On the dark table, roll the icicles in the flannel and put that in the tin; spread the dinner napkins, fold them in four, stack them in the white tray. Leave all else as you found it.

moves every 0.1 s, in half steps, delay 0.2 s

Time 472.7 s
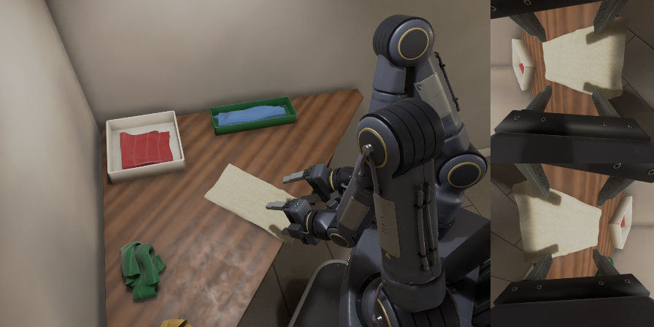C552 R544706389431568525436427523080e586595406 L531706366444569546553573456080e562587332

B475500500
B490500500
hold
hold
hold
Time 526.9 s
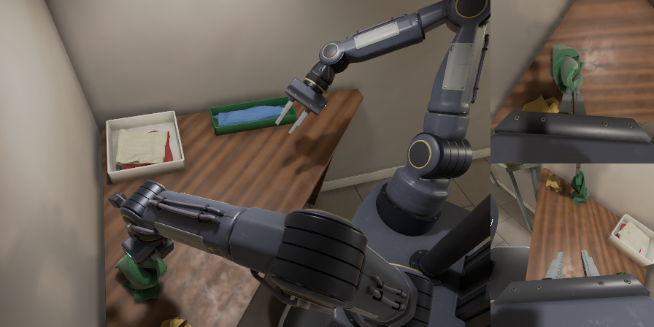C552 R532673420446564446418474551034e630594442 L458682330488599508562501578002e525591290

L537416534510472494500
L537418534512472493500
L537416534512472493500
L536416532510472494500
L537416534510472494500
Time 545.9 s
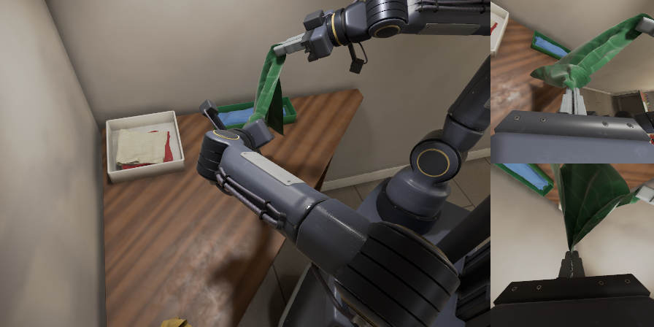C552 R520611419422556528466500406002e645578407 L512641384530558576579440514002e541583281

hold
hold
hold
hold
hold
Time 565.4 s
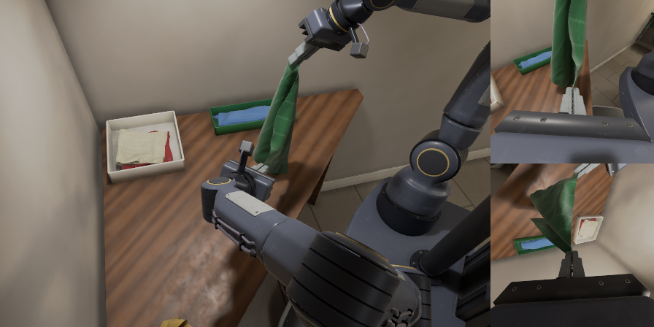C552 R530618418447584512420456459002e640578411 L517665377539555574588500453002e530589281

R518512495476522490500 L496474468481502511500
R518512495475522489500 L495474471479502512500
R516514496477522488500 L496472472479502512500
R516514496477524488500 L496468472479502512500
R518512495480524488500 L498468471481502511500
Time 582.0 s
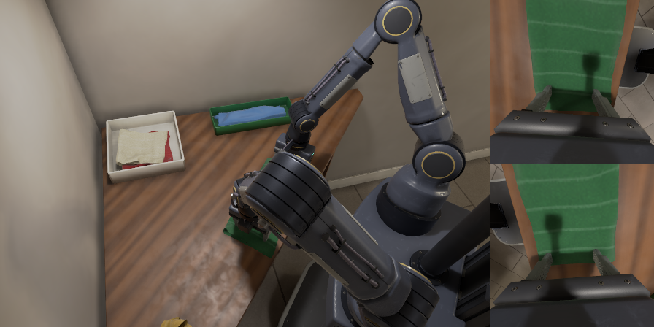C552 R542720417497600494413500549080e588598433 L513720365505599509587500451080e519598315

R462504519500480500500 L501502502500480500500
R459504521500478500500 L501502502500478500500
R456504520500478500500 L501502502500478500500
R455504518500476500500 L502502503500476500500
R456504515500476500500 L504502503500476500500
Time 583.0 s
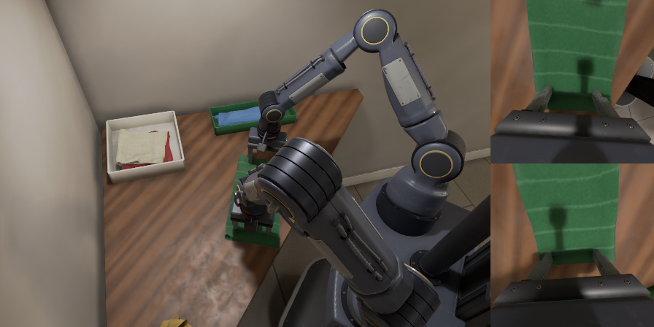C552 R520720426499600494401500513080e578611440 L513720367501599510599500487080e524595321

R456504506500476500500 L509502504500476500500
R458504503500474500500 L511502508500474500500
R461504499500472500500 L513502507500474500500
R465504499500474500500 L516502507500474500500
R466504496500474500500 L517502506500474500500
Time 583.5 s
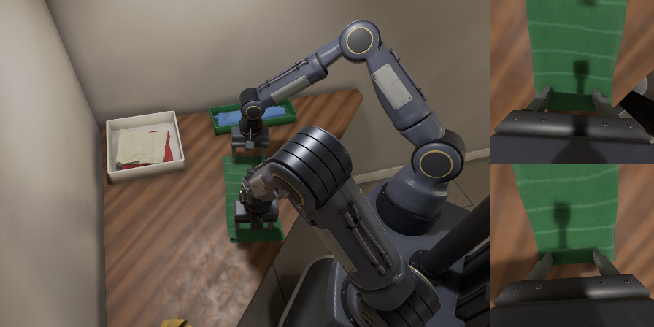C552 R509720427501600493400500492080e573618440 L514720368499599510600500509080e527594325

R467504493500474500500 L520502507500474500500
R467504491500474500500 L519502510500474500500
R469504490500474500500 L519502510500474500500
R471504489500474500500 L519502510500474500500
R472504486500474500500 L521502509500474500500
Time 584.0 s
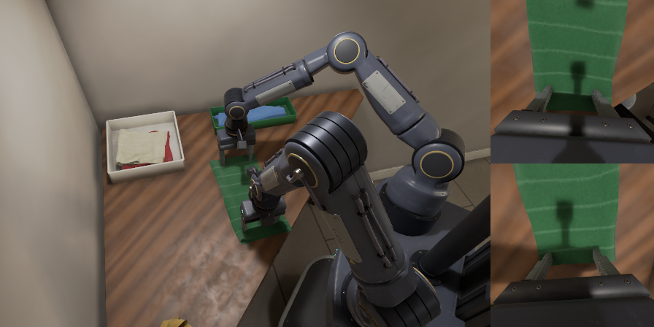C552 R499720427502600493405500468080e566624438 L518720370497599510595500532080e533592331

R474504482500474500500 L522502511500474500500
R476504481500474500500 L522502511501474502500
R476504481500472500500 L523502512501472502500
R478504478500474500500 L522502511500474500500
R481504474500474500500 L522502511500474500500
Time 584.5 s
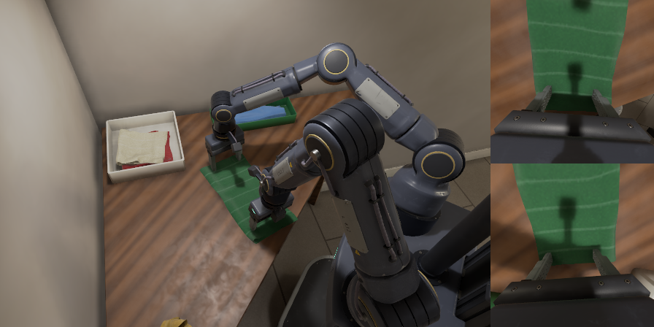C552 R491720423504600494416500446080e560630434 L523720373494599509584500554080e541591337

R483504473500474500500 L522502511500474500500
R486504471500474500500 L521502509500474500500
R487504468499474498500 L521502509500474500500
R488504466499472498500 L524502507500474500500
R491504468500474500500 L524502505500474500500
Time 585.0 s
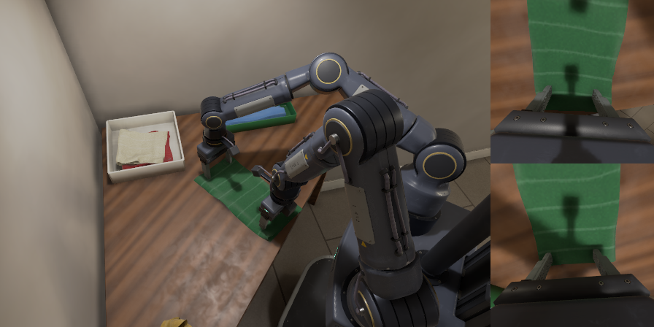C552 R486720418505600496431500427080e556634430 L529720377492599507568500573080e549591343

R498504471500474500500 L523502503500474500500
R507504471500480500500 L525502500498482497500
R516504471499490498500 L533502493494490494500
R523504471 L536502487492496490500
R529504477 L534500483494500490500
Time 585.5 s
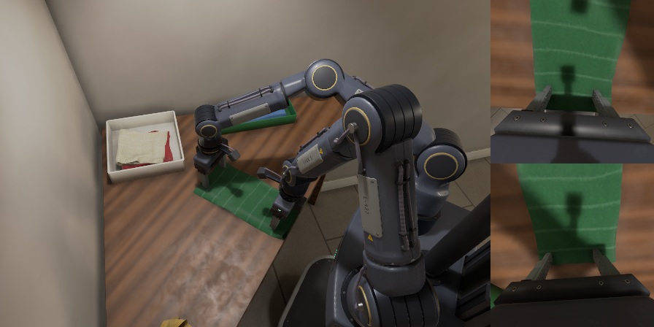C552 R484720410505600497449500414080e553635426 L534720378492600505551500586080e556591346

R525504484 L524500486496500493500
R516504491 L512500493498500497500
hold
hold
hold
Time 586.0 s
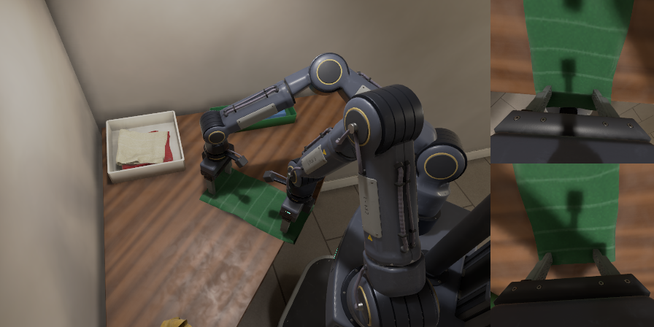C552 R488720405506600497450500413080e555631426 L541720375498600501549500587080e556590345

hold
hold
L501502497
hold
hold
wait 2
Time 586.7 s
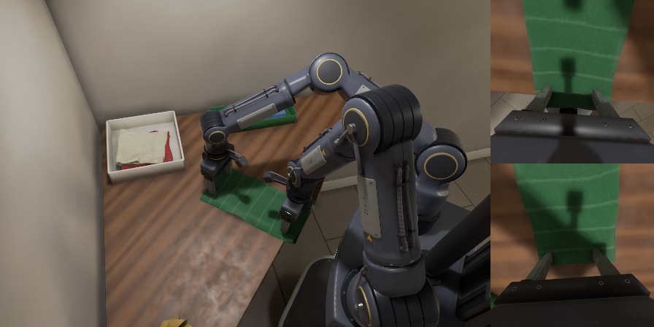C552 R489720405506600497450500413080e555631426 L541720375499600501549500587080e555590345

hold
R503488498 L502486499
R504474500500500500500 L501472497
R508466498499504503500 L498466497499506503500
R513466499500510504500 L494468494500512504500
R519474501500516509500 L490476494500520509500
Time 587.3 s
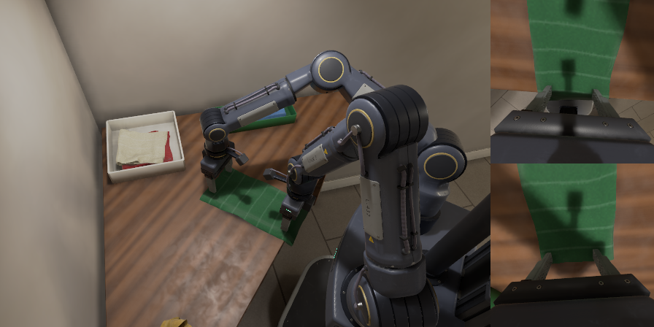C552 R489717405506600497450500413080e555630426 L541717375498600501550500587080e556589343

R524482503500522512500 L487484493501526513500
R527484503498526513500 L487488493501530513500
R527486503498526513500 L486488492501532513500
R527488503500526512500 L486488492501532513500
R528486501500526512500 L486488492501530513500
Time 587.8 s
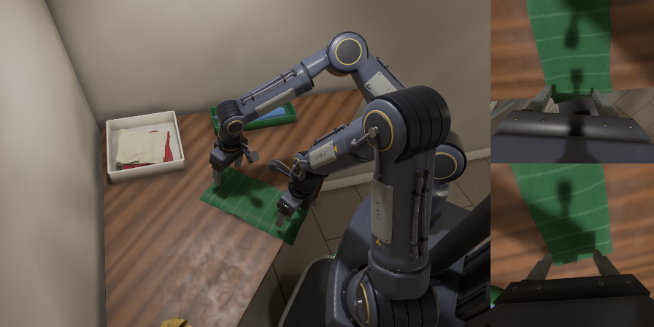C552 R495711406495600496435494424080e563619431 L537711373489599502568506573080e560585338

R528486501501526513500 L486488492501530513500
R527486503501526513500 L486488492501530513500
R527486503500526512500 L485490490502530515500
R529486502500526512500 L484490493502530515500
R528488501501526513500 L486488492501530513500
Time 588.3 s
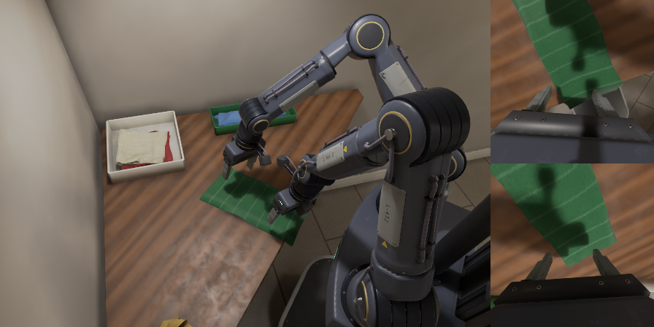C552 R502708407482598499419485443080e573608432 L533708372478597508585515550080e564582335

R526488502501526513500 L486488492501530513500
R528488501500524512500 L487490493501530513500
R528488501498526513500 L487492493501530513500
R527490499498526513500 L488494495501530513500
R528492496501526513500 L488494495501530513500
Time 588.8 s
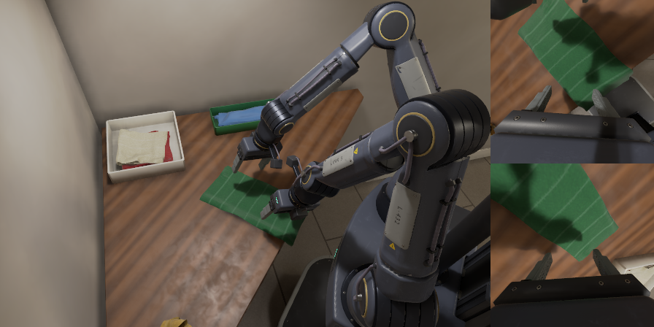C552 R509705408471596504410474464080e581598427 L529706370469594517593527524080e569581333

R527494494502524515500 L489494497500528516500
R529494491498522517500e515470457 L489496497499528519500
R528496489496520518500e512474456 L491498500499524519500
R528500489496518518500e508480457 L492498502497522520500
R528504484495516516500e505490476 L492498502497520520500
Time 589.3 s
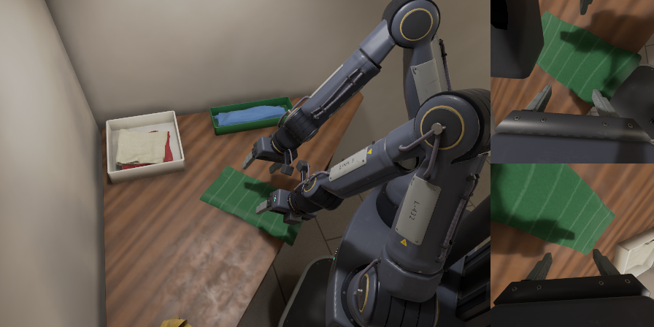C552 R517703406458590511410460486080e586589417 L526704369461588526591541498080e579582336

R528504484495518516500 L494500501499520519500
R527504483496518518500 L495500503499522519500
R526504481496518521500 L494500506498524522500
R529504477494520522500 L494502506497524523500
R529504477494520522500 L494504506497524523500
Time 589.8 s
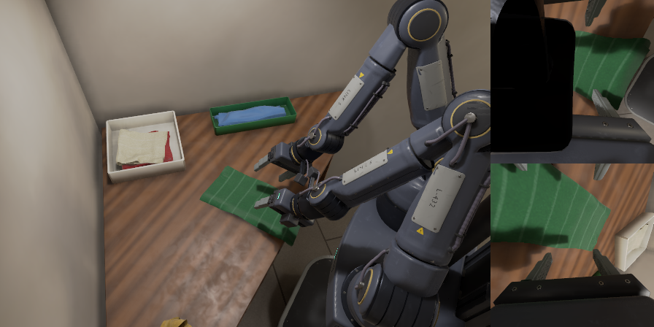C552 R524704402446583515416445501080e588587414 L524705370452581534580556479080e597593348

R529504477496520521500 L493504504498524522500
R528504480496518521500 L493502504498524522500
R526504481496516518500 L496500505498522522500
R518502488496512514500 L497500504499516514500
R513500490498508508500 L497500499500510509500
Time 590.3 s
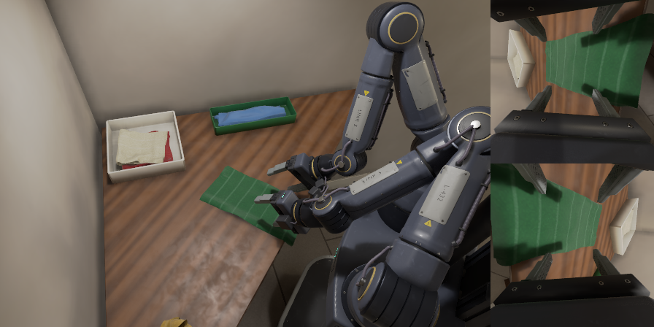C552 R532706397434572522431430518080e580593419 L522706372445571543559570461080e613614360

R507500496500504504500 L499500498
hold
hold
hold
Le492488498
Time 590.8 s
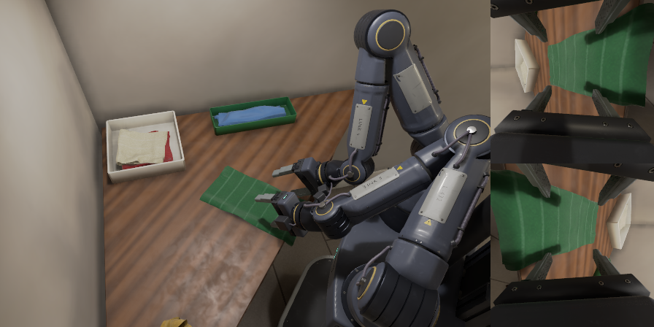C552 R534706396431568525436427523080e575597417 L521706373443568547552574457080e616622364

Le479472496
Le475466496
hold
hold
hold
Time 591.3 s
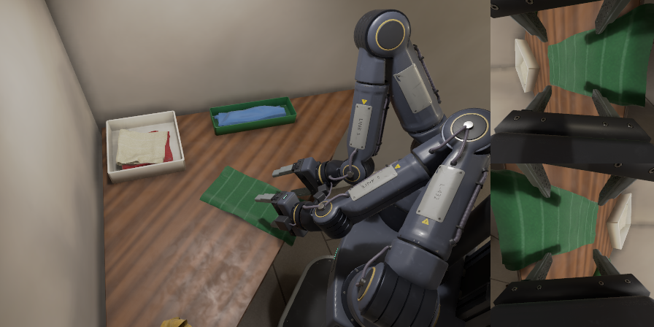C552 R534706396431568525436427523080e575597417 L521706373443568547552574457080e613617363

B494500500
B481500500
L505498497500500500500 B466500500
R504496495 B453500500
B449500500
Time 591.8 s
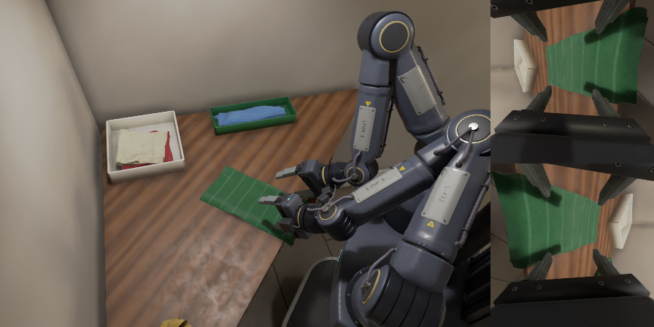C552 R541706392431568525436427523080e581597413 L528706369444568547553573457080e620616359

B451500501
L497500499 B461500501
B475500500
hold
hold
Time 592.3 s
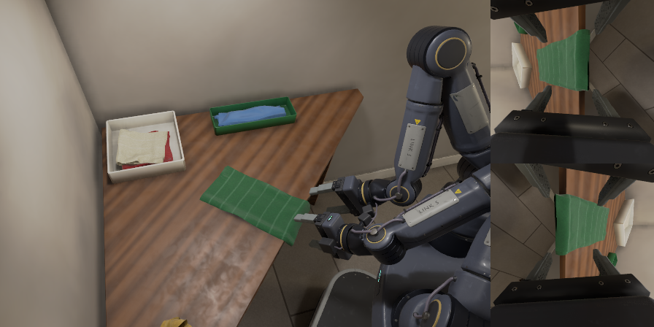C552 R562706380431568525436426522080e601597403 L549705357443568547552574457080e639616348

B500500500
Le482478496
Le456450488
Le442440482
Le436442480
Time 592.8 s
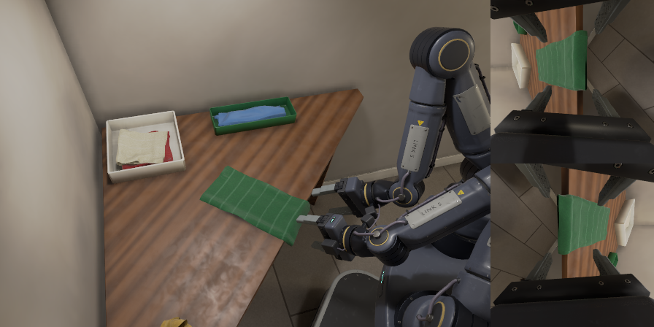C552 R561706380431568525436427523080e601597402 L549706358443568547553573457080e635611347

Le436446479
Le433450478
Le433456478
Le432462476
Le434468475
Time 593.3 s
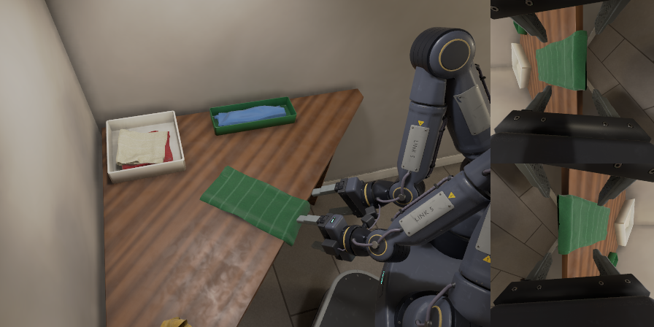C552 R561706380431568525436427523080e601597402 L548706357443568547553573457080e617597341

Le455480481
hold
hold
R497512499500500500496 L498514501500500500496
R491526500 L494528506
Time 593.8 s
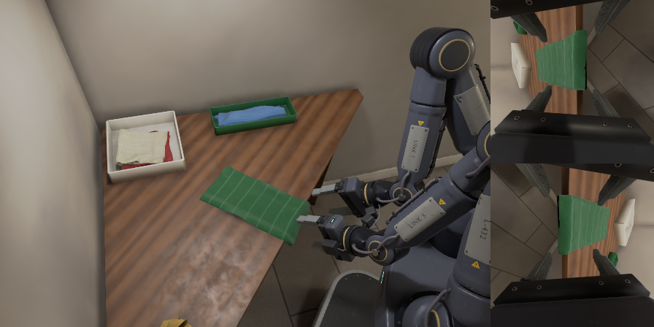C552 R561706380431568525436427523080e602597402 L548706357443568547553573457080e608593337

R488536502 L490538508
R486540503 L489540509500502500496
R484542504500500500496 L487540510
R482540505 L485538510
R480538509 L482536512
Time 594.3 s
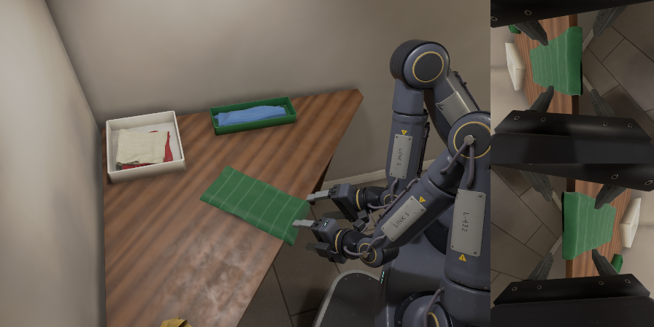C552 R557716381431568525436427523072e592607404 L545716360444568547552573456072e602603348

R479534512 L477534513
R479524512 L479524512
R479516512 L481514511
R481506511 L482506508
R481500511 L482502508
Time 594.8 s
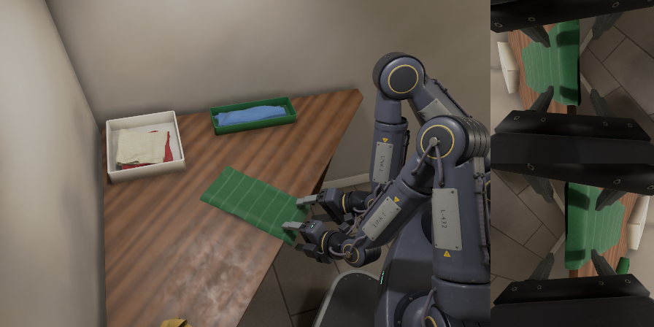C552 R551724385431568525436427523072e587615407 L540724364444568547552573456072e596611354

R481496511 L483498510
R484496509 L484494509
R490490506 L491488505
R496486500 L497484499
R501488497 L502488499
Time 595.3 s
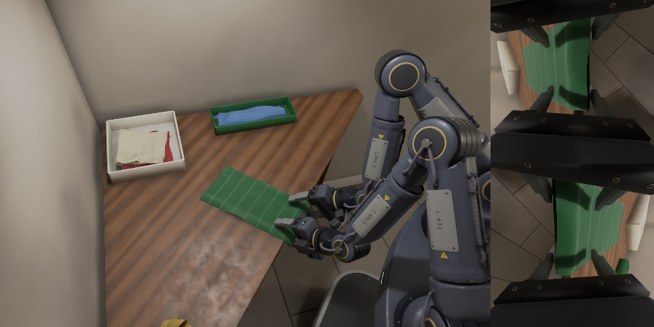C552 R547724388431568525436427523072e589614408 L535723366444568547552573456072e593610353

L502494499
hold
hold
R505494497 L502494499
R507488496 L503486498
R506484494 L504484495
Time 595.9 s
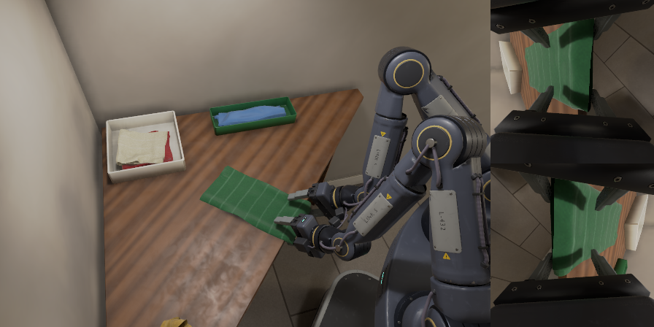C552 R547722387431568525436427523072e590612408 L535722366444568547552573456072e593609352

R506484494 L504484495
R505484497 L503486498
R503484498 L503486498
R503484496 L503488496
R501484497 L503488496
